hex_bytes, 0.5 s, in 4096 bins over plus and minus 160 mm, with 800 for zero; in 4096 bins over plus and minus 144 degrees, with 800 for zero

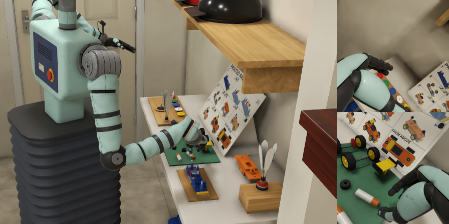R 134 891 1568, -21 92 33, 85 1 52, 13, tips 12 21 104, 13 58 106, 6 36 62. L -169 642 2087, 80 25 -54, -45 -34 -83, 81, tips 13 10 103, 18 -89 104, 3 -89 105. Base. Camera 1747, 1 42 91, 100 -3 0

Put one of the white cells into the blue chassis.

89283A8B1800800800CDD7FF7E57FF7FF81080A800800800800800800800800800000800800800800800800800800800800800800
